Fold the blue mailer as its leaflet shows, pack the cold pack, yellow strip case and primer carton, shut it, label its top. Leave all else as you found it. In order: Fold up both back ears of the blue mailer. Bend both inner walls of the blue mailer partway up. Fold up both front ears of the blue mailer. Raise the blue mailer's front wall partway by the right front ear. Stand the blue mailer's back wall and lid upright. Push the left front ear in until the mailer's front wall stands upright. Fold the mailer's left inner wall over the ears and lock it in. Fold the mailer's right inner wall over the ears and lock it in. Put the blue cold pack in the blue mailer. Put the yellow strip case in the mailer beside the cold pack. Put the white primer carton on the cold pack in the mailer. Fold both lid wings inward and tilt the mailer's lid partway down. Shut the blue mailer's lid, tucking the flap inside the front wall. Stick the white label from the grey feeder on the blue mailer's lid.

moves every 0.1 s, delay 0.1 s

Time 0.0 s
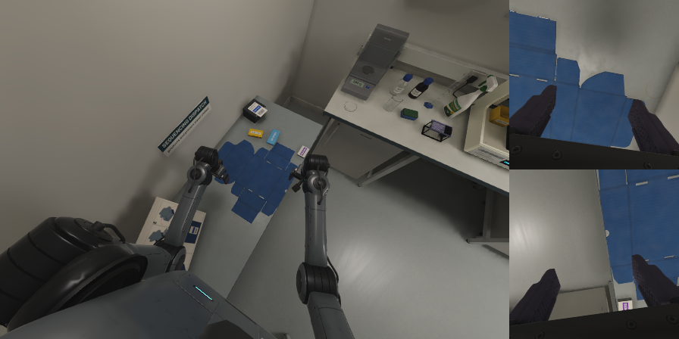C568 R552694309500600500415500552094e541641219 L454700320500600500415500552094e429654233

hold
B500499502
B501495507
B503490513
B505484520
B507479527
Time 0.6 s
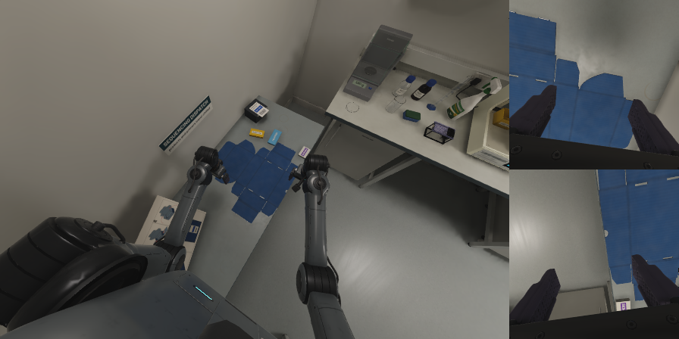C568 R552694309500600500415500552094e541641219 L453700320500600500415500552094e429654233

B508475534
B509471540
B511466546
B513462551
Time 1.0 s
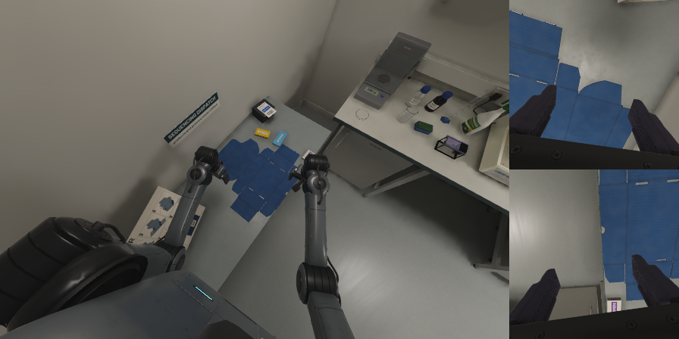C568 R552694309500600500415500552094e543641220 L453700320500600500415500552094e431654231

B514459556
B516455561
B517452566
B518449570
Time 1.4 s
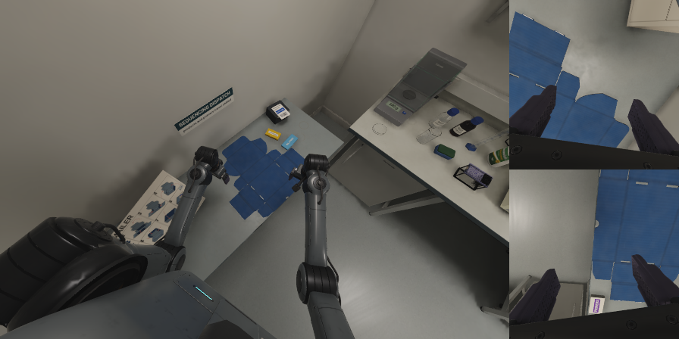C568 R552694309500600500415500552094e544641220 L453700320500600500414500552094e431654231

B519447573
B520444576
B521443578
B522441580
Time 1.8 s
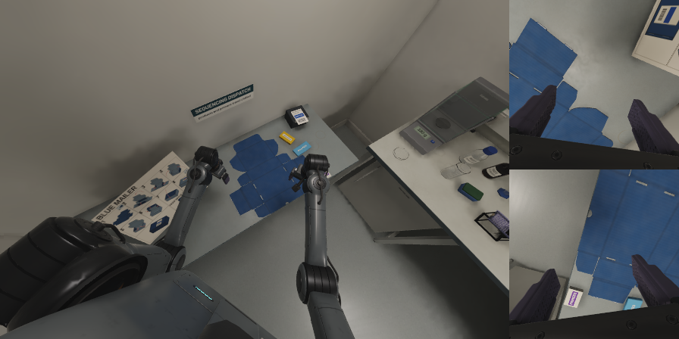C568 R552694309500600500415500552094e544641221 L453700320500600500415500552094e432654230

B522440581
B522440583
B522440583
B522440582
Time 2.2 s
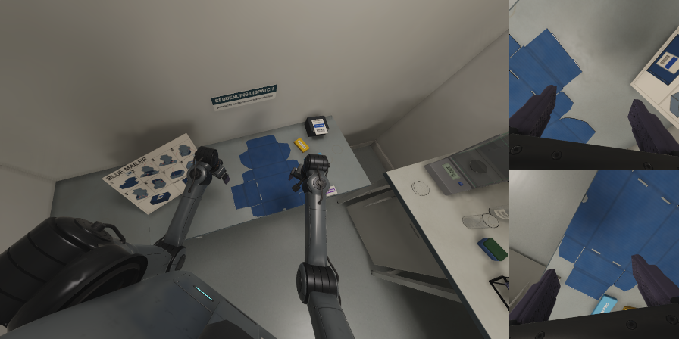C568 R552694309500600500415500552094e544641221 L454700319500600500415500552094e432654230

B522441581
B522442580
B521443578
B520445575
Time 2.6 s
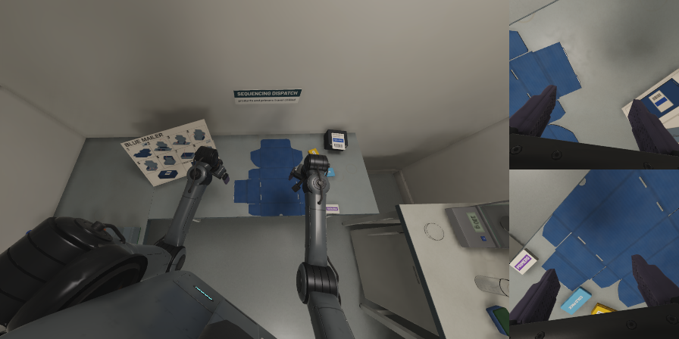C568 R552694309500600500415500552094e541641220 L454700320500600500415500552094e429654233

B519447572
B518450569
B516453565
B515455561
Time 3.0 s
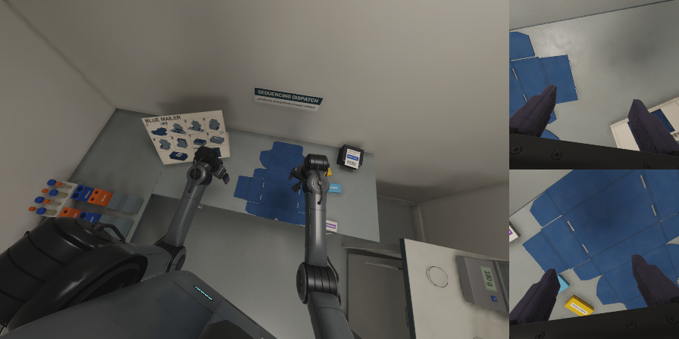C568 R552694309500600500415500552094e543641220 L454700319500600500415500552094e431654231

B514459556
B513463550
B511467544
B509472538
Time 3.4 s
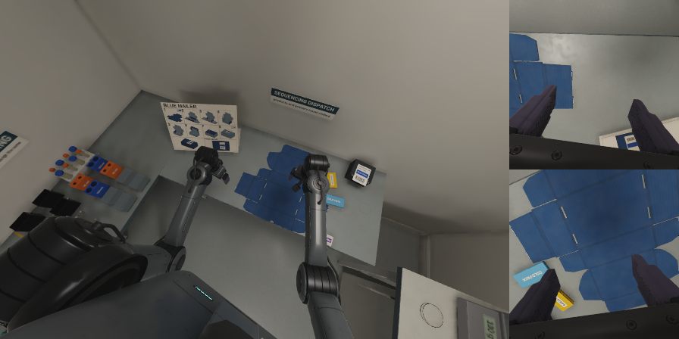C568 R552694309500600500415500552094e543641220 L454700320500600500415500552094e430654231

B507476533
B506481527
B504486520
B503490512
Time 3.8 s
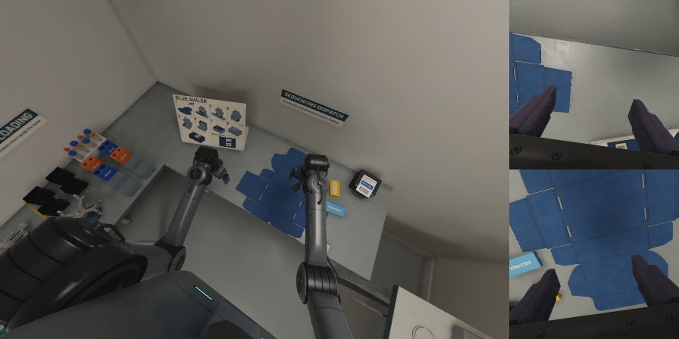C568 R552694309500600500415500552094e542641220 L454700319500600500415500552094e429654232

B501495506
hold
hold
hold
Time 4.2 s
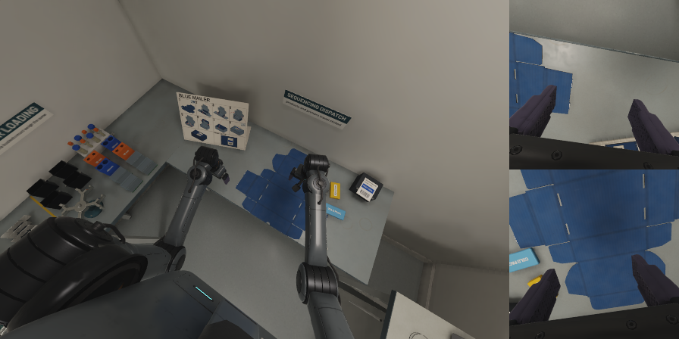C568 R552694309500600500415500552094e541641219 L453700320500600500415500552094e429654233

hold
hold
R501499502500495498500
R504496505501486494500
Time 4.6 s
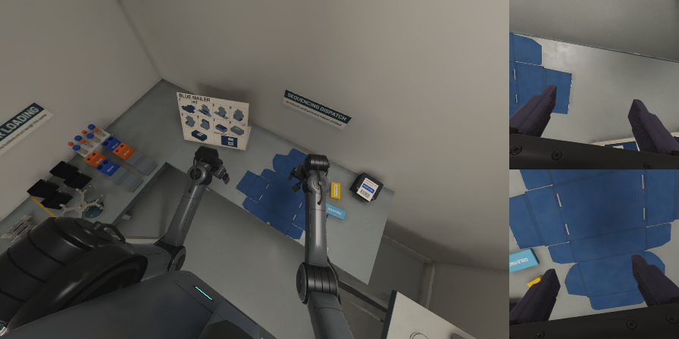C568 R552694310500600500414500551094e542641220 L454700320500600500415500552094e429654233

R507492507502475489500
R508491508501464484500
R507493507499455480500
R507496503495449478500
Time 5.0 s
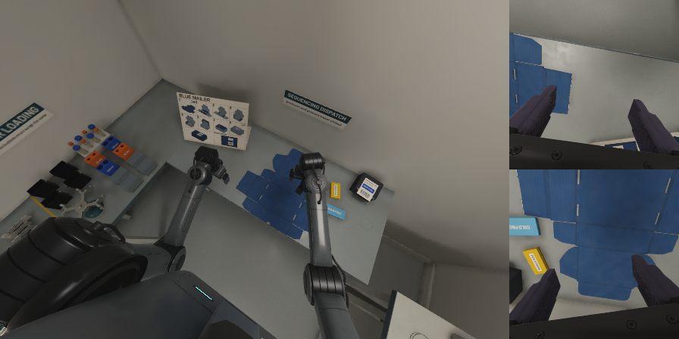C568 R555690313523597508403523499094e550640219 L454700320500600500415500552094e429654233

R507502496490446477500
R508508489486446477500e532492497
R509512482483450478500e530490497
R512514478482457481500e526492496
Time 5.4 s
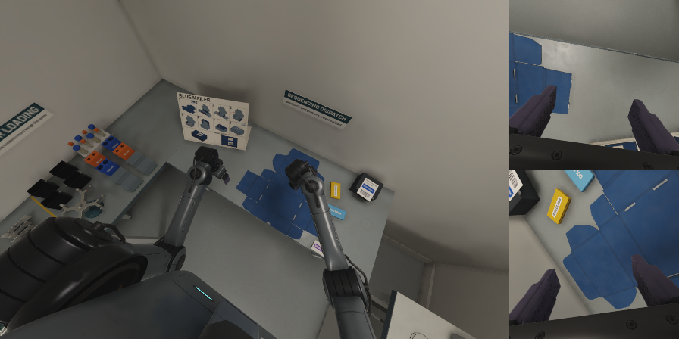C568 R558692310544588517439543433094e564637217 L454700320500600500415500552094e429654233

R512515478483465485500e521493496
R510511482486476489500
R506506489491486494500
R503503495496495498500
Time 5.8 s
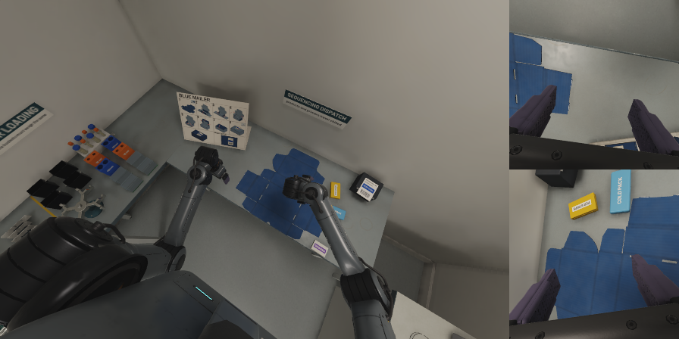C568 R563698301553582521487532406094e571635216 L454700320500600500415500552094e429654233

R501501499
hold
R499500501500500500500
hold
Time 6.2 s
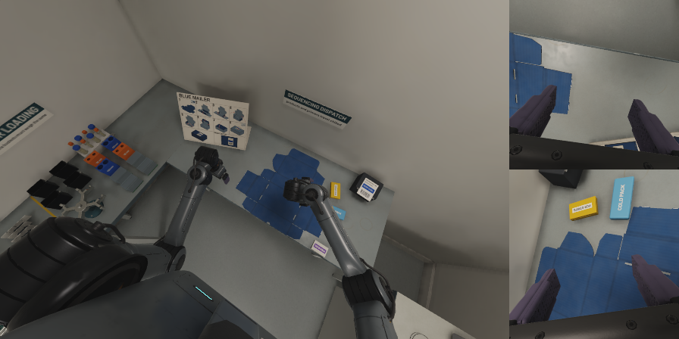C568 R564698301554582520490530405094e571635216 L454700320500600500415500552094e429654233

R500500501500499500500
R500500504500495501500
R501500508499489502500
R502500510497484502500
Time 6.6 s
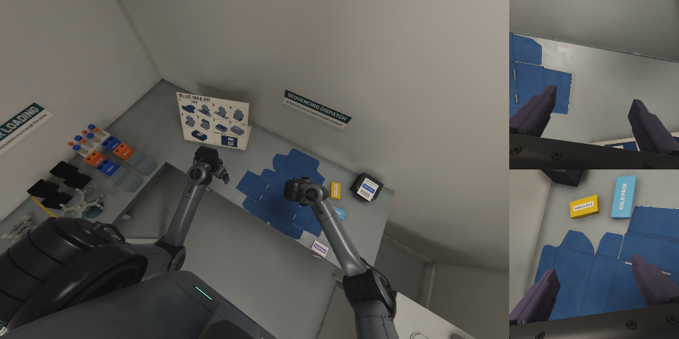C568 R563698302552582523495530405094e574633217 L454700320500600500415500552094e429654233

R502501510496479503500
R502502509494475504500
R505502504492472504500e525477504
R506502499491471504500e528473503
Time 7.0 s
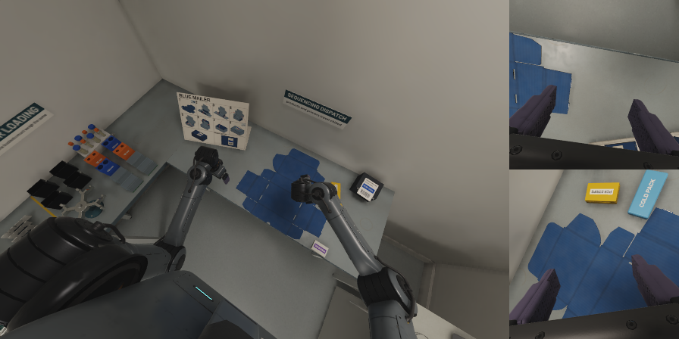C568 R564699306538587532526523406094e583625218 L454700320500600500415500552094e429654233

R509503492489471504500e528471502
R512503484488472505500e526471500
R513501479487474506500e524471498
R514500475487477506500e521472498
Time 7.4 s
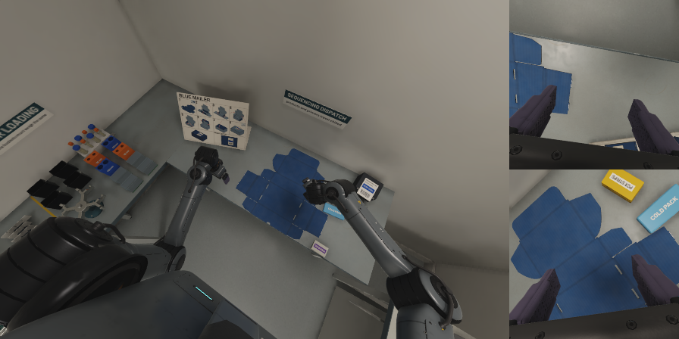C568 R570700300516595528567510426094e595612219 L454700320500600500415500552094e429654233

R514499475489481506500e518475497
R512498476490485505500e515480496
R510497480492489504500e511485496
R507498486495493504500e507489498
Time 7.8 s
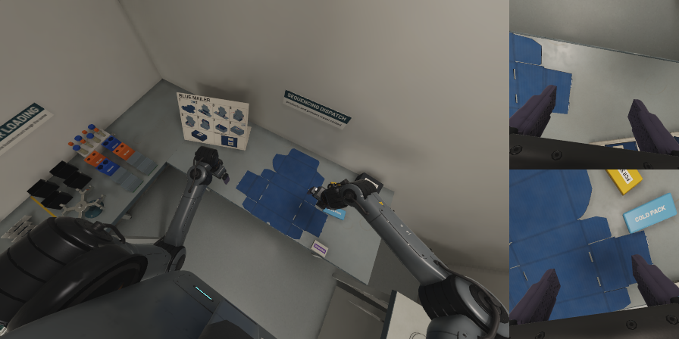C568 R575699291505598517581506442094e602603217 L454700319500600500415500552094e429654233

R503499493497497502500
R501500498
hold
hold
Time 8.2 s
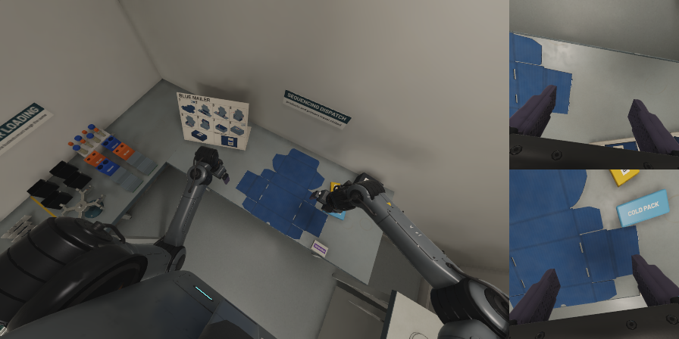C568 R576699288502599513584506446094e603601217 L454700320500600500415500552094e429654233

hold
L502499502501502500500
L507496508503507501500
L514492517506514503500
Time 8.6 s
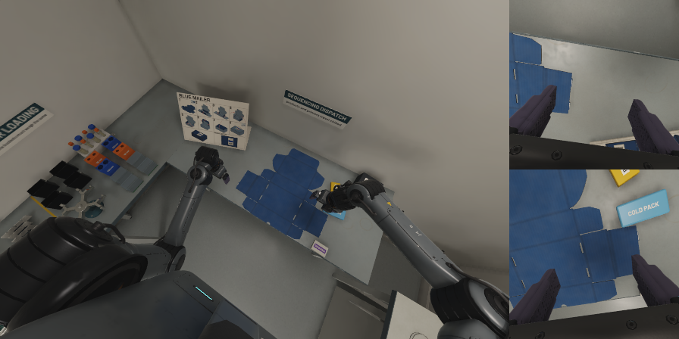C568 R576699288502599513584506446094e603601217 L455700321499600502417498556094e429654234

L523487525509522505500
L530484529512530506500
L536483529514537508500
L538484526514542511500
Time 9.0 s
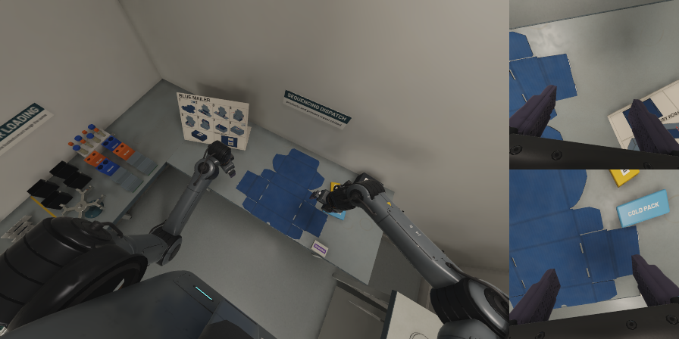C568 R576699288502599513584506446094e603601217 L470692334494597524458476587094e422653247

L536488520514544514500
L531494513512545516500
L522502506509545518500
L512509501507543519500
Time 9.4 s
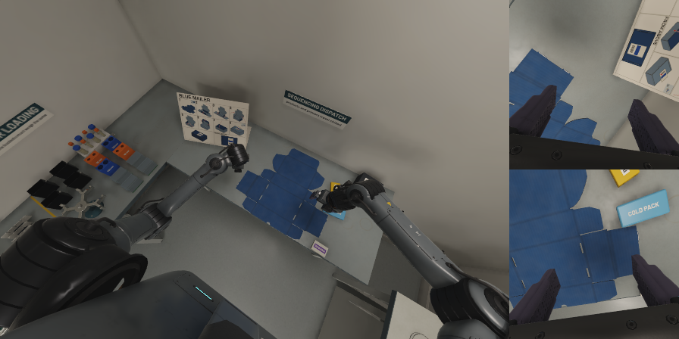C568 R576699288502599513584506446094e603601217 L481691339493590543520459589094e411647266

L500514498504539520500e479480535
L489517497502533520500e482480530
L483517497500526517500e484482523
L482515496498519514500e487486516
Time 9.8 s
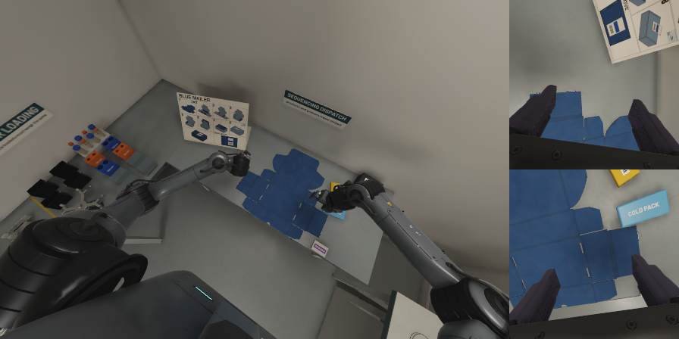C568 R576699288502599513584506446094e603601217 L477697338491586551571470564094e402638279

L485510497498513510500e492490510
L491506498499507505500e495495505
L497502500500502502500e498499501
hold
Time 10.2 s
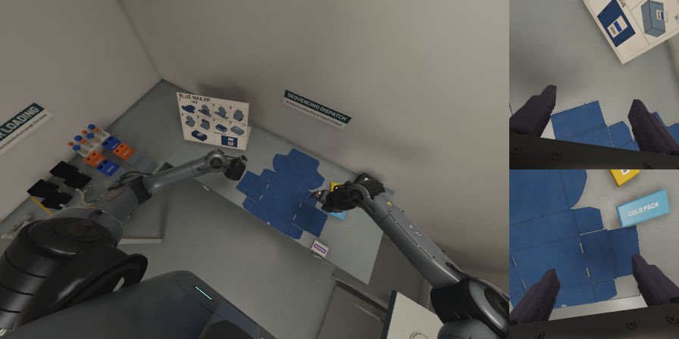C568 R576699288502599513584506446094e603601217 L473700338488585551581479554094e399635282

hold
hold
hold
L504500500500502499500
L511500500499505499500
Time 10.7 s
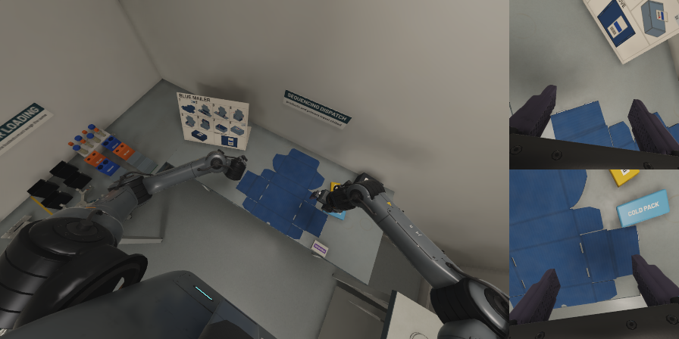C568 R576699288502599513584506446094e603601217 L473700337489585551581479554094e399635283

L518500500498509498500
L527500499498513498500e509494514
L532500499498516498500e511490520
L535500498496519497500e512488522
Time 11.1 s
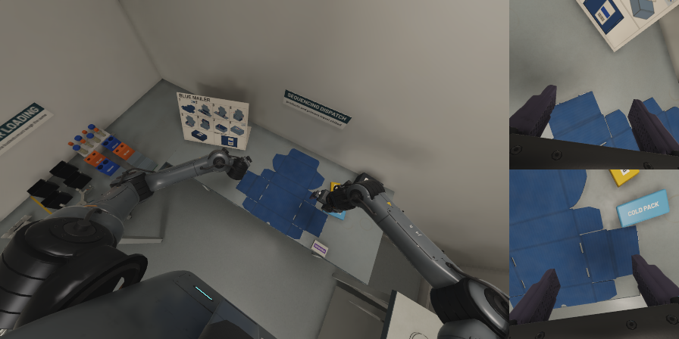C568 R576699288502599513584506446094e603601217 L483700337499587550588478541094e403632288

L535500496495522498500e512485524
L533500495496524499500e513481526
L529500494495524500500e513478526
L522500495495524501500e513476526
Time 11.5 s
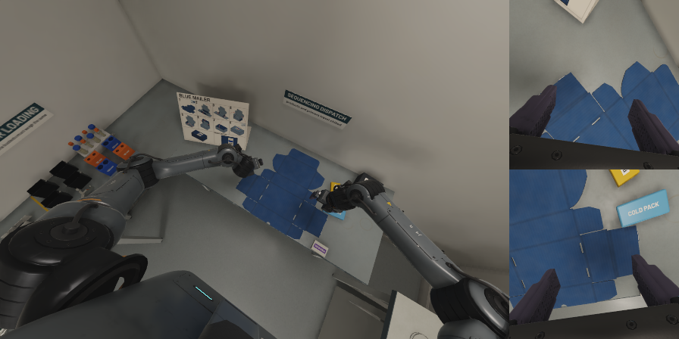C568 R576699288502599513584506446094e603601217 L498700336516589542597477510094e409624300

L515500497495523502500e511474525
L507500498494522503500e510473523
L500499500494520504500e509472521
L494499503494518505500e508472519
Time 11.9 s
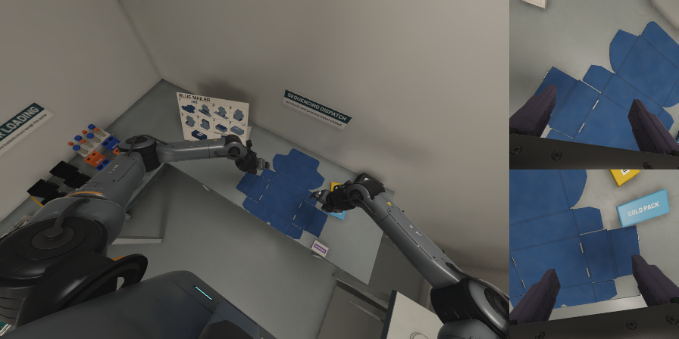C568 R576699288502599513584506446094e603601217 L503700334525593527596481478094e413612310

L489498504494515505500e506473516
L487497505495512505500e505476513
L487496506496509505500e504480510
L489496506497507504500e503484507
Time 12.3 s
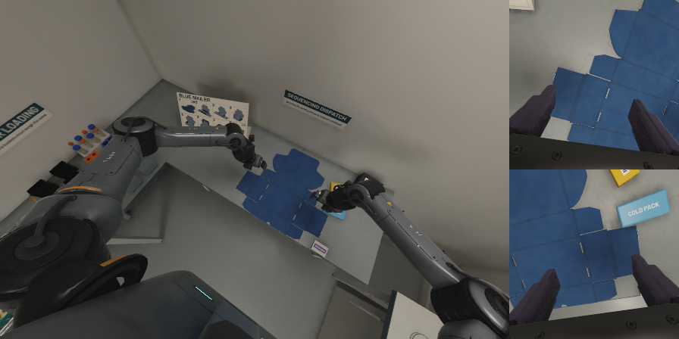C568 R576699288502599513584506446094e603601217 L498699336522597514590485460094e416602316

L491497504498505502500e501488505
L494499502498503501500e501493503
L497500501499501501500
hold
